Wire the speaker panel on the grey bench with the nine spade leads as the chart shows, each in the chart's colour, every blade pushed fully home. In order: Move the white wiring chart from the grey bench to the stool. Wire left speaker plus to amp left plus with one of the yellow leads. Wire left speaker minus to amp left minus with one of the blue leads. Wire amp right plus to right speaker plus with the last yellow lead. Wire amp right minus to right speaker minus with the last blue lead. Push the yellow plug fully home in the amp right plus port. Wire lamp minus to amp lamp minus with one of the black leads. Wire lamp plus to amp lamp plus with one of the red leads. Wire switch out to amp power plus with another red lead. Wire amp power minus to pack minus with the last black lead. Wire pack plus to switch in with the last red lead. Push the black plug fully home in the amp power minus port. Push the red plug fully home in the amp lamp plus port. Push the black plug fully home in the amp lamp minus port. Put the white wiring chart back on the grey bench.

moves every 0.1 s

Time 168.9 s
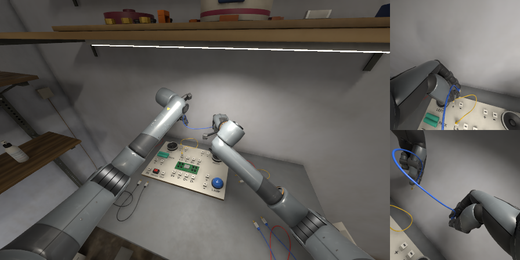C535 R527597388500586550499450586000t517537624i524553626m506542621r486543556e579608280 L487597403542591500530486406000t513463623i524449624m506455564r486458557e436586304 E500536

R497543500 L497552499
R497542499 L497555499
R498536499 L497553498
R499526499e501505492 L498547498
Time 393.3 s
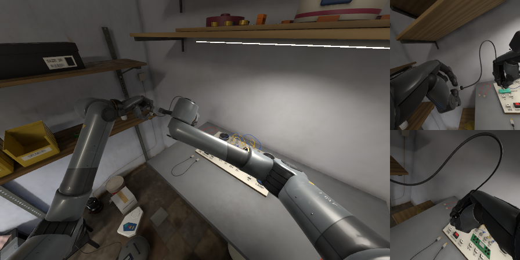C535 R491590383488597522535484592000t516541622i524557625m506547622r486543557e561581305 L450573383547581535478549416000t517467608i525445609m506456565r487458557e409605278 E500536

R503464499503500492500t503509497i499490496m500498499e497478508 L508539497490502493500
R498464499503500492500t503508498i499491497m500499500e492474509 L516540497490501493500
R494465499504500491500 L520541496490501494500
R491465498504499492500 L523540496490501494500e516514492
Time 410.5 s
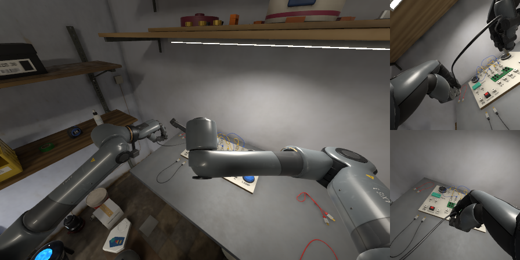C535 R504592344472594520565503576000t517539624i524556625m506546623r486543556e588566301 L465592363531586539447550432000t515460622i524447626m506452622r486458556e390599261 E500536

B523498427
R501499499 B523498426
B522498429
B521499438
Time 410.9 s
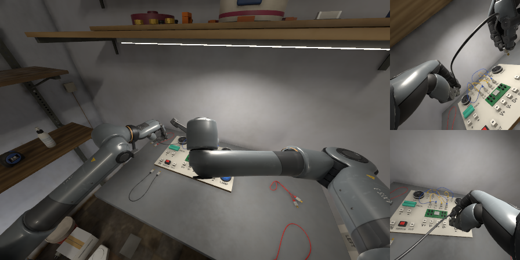C535 R504592344472594520565503576000t517539624i524556625m506546623r486543556e588566301 L465592363531587539447550432000t515460622i524447626m506452622r486458556e390599261 E500536

B517499448
B513499460
R498499498 L498499498 B508499474
R498499498
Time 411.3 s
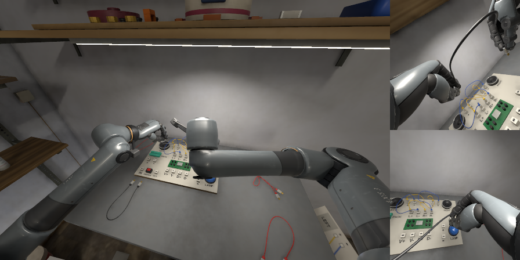C535 R504592344472594520565504576000t517539624i524556625m506546623r486543556e588566301 L465592363531587539447550432000t515460622i524447626m506452622r486458556e389599261 E500536

R497499498 L497499497
L497499498
hold
hold
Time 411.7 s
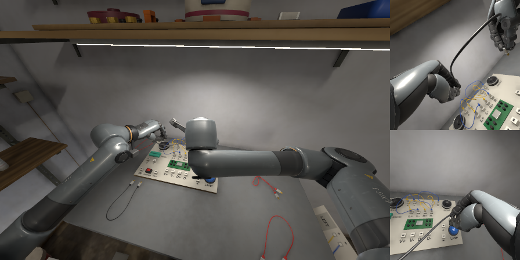C535 R503591344472594520565503576000t517539624i524556625m506546623r486543556e588566302 L465592363531587539447550432000t515460622i524447626m506452622r486458556e390599261 E500536

hold
hold
hold
hold
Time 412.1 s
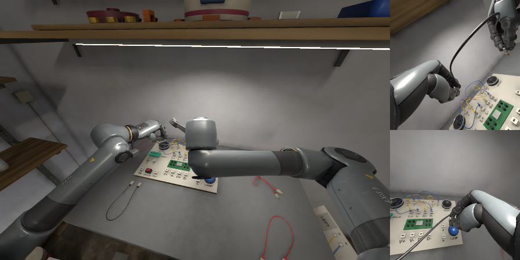C535 R503592344472594520565503576000t517539624i524556625m506546623r486543556e587566301 L465592363531587539447550432000t515460622i524447626m506452622r486458556e389599261 E500536

hold
B500500500
hold
hold
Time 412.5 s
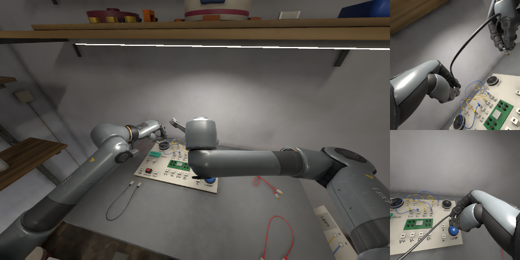C535 R503592344472594520565503576000t517539624i524556625m506546623r486543556e587566301 L465592363531587539447550432000t515460622i524446626m506452622r486458556e390599261 E500536

hold
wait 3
R500507500e502494500 L500507500
R500516500e505492499 L501516500
R501529500e504502497 L501528500
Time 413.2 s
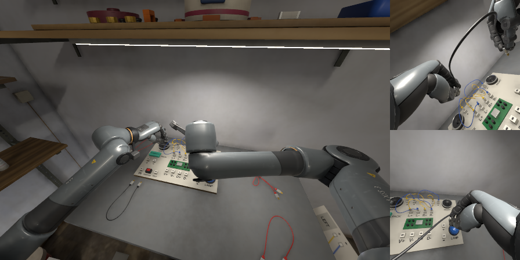C535 R503595344472594520565503576000t517539624i524556625m506546623r486543556e588565301 L465595363531587539447550432000t514460622i524446626m506452622r486458556e390600260 E500536

R501541500e504513495 L501537500
R501551500e502520494 L502543500
R501555500e500521494 L502543501500501500500
R501553499501501500500t503513495m500498498e500524493 L501536500
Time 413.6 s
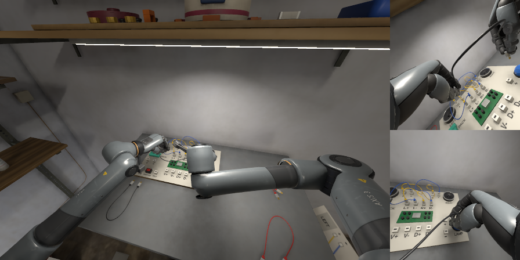C535 R503612344472594520565503576000t517539624i524556625m506546623r486543556e589572299 L466610363531587539447550432000t514460622i524446626m506452622r486458556e393606255 E500536

R501548499t503516494i499487495m500496498e499525492 L500527500
R501538499t503514495i499488495m500497498e499522492 L499517500
R501527500t503515495i499487495e499513495 L500510499
R500517500t503513495i499488495 L500505499
